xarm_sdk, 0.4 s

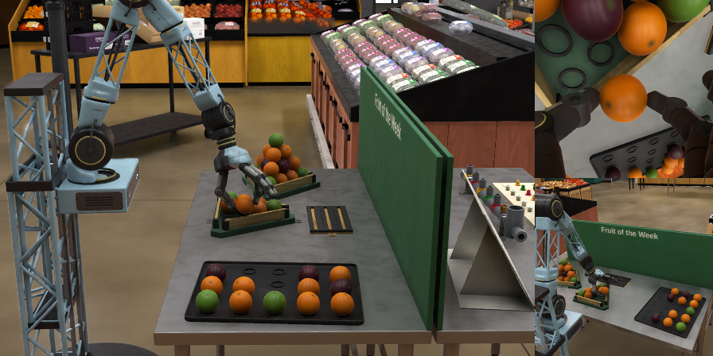R 530 -50 98, 27 -28 -92, 92 -20 33, 51, tips 0 -39 176, 30 94 176, 0 36 178, -30 100 174. Base. Camera 487 -2325 845, 5 96 -28, 100 -5 -1
arm.set_servo_cartesian([529.7, -50.2, 98.2, 160.1, 11.9, 73.4])
arm.set_gripper_position(285)
arm.move_thumb(0.0, -38.8, 175.8)
arm.move_index(30.3, 94.3, 176.3)
arm.move_middle(0.0, 35.5, 178.3)
arm.move_ring(-30.3, 100.5, 174.2)
base.move(0.0, 0.0, 0.0)

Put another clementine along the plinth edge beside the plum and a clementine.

arm.set_servo_cartesian([522.9, -20.1, 65.7, 160.1, 11.9, 72.9])
arm.set_gripper_position(203)
arm.move_thumb(0.0, -32.9, 174.9)
arm.move_index(30.3, 94.2, 176.7)
arm.move_middle(0.0, 26.2, 176.5)
arm.move_ring(-30.3, 100.1, 174.4)
base.move(-0.1, 0.0, 0.0)
